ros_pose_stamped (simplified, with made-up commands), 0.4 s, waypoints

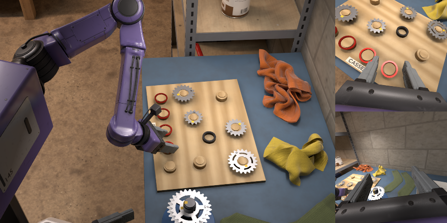R 505 -168 356, 73 68 -7, 69 -72 9, 94. L 434 283 58, 49 50 -72, 71 -70 0, 58. Base. Camera 673 -536 1210, -18 62 -76, 96 28 0
right_pose: {position: {x: 0.5050, y: -0.1681, z: 0.3556}, orientation: {x: -0.666, y: -0.300, z: -0.646, w: 0.221}}
right_gripper: {position: 0.0940}
left_pose: {position: {x: 0.4338, y: 0.2833, z: 0.0579}, orientation: {x: -0.854, y: -0.359, z: -0.346, w: 0.148}}
left_gripper: {position: 0.0580}
base: {forward: 0.0000, left: 0.0000, turn_left: 0.000}

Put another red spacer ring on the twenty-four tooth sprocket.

right_pose: {position: {x: 0.5051, y: -0.1678, z: 0.3556}, orientation: {x: -0.666, y: -0.300, z: -0.646, w: 0.221}}
left_pose: {position: {x: 0.4338, y: 0.2837, z: 0.0421}, orientation: {x: -0.854, y: -0.359, z: -0.346, w: 0.147}}
base: {forward: 0.0001, left: 0.0000, turn_left: 0.000}
